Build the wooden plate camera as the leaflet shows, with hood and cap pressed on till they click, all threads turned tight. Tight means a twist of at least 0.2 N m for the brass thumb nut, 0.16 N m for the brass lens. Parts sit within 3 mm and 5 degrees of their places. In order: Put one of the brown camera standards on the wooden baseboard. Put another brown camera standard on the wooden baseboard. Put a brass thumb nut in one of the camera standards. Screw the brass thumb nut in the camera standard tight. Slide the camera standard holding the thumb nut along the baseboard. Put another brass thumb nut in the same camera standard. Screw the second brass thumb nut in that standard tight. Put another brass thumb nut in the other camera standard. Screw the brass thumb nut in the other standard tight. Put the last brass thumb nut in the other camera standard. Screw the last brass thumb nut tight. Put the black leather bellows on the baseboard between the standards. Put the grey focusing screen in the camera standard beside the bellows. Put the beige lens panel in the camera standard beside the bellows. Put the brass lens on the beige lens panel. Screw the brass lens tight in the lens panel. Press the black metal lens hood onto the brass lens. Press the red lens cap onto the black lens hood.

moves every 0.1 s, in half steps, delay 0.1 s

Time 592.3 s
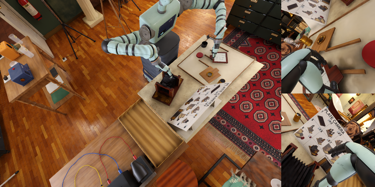C563 R501685367500600500578500437081t513490603i518589604m503590605e412642405 L609748442500600500516500599029t513489590i513432591m505463563e625695537

hold
hold
hold
L497496500
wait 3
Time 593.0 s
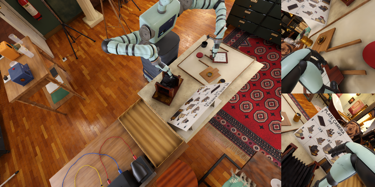C563 R501685367500600500578500437081t513490603i518589604m503590605e412642405 L609748442500600500516500599029t513489590i513432591m505463563e625695536

Lt500501501i499499502
Lt501504507i499494508
Lt502511512i499487512
Lt500517512i500483510
Lt499517506i501487504
hold
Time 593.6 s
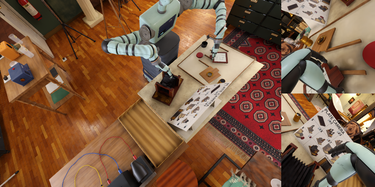C563 R501685367500600500578500437081t513490603i518589604m503590605e412642405 L609748442500600500516500599052t514503604i512414604m505463563e625695536

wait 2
Li500501500
Lt500494501i500506500
Lt500489501i500511500
Lt500487501i500510500
